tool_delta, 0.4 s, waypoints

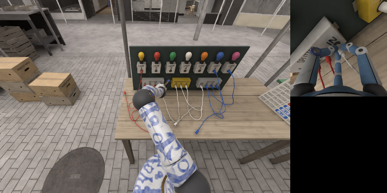R 140 666 768, 13 52 85, 32 78 -53, 10, tips 0 -10 144, 14 6 146, -13 5 146. Base. Head 0 46. Camera 773, 0 72 70, 100 0 0

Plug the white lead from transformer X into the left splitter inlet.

R500497502500500500490t500503499i488495494m513496494 B500500500 E499500
